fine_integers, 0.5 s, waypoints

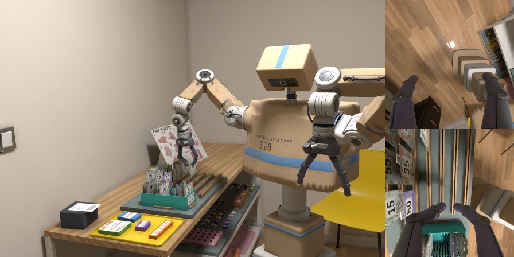R 116 -531 171, -19 0 -98, -46 88 9, 14, tips 0 -16 145, 0 15 146. L 287 291 295, 0 0 -100, 0 -100 0, 126, tips 0 75 146, 0 -74 147. Base. Camera 1202 824 659, -63 -76 -18, -77 64 -5
11586,-53097,17058,7104,-28636,-624,1375,0,-1550,14546,0,1485,14642,28675,29083,29510,31392,11,-55,12610,0,7456,14602,0,-7401,14657,0,0,0

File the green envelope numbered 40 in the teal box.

-2749,-67640,16835,7187,-28610,-391,1376,0,-1642,14566,0,1545,14609,28679,29087,29518,31398,12,-54,12610,0,7456,14602,0,-7401,14657,-5,-4,-3
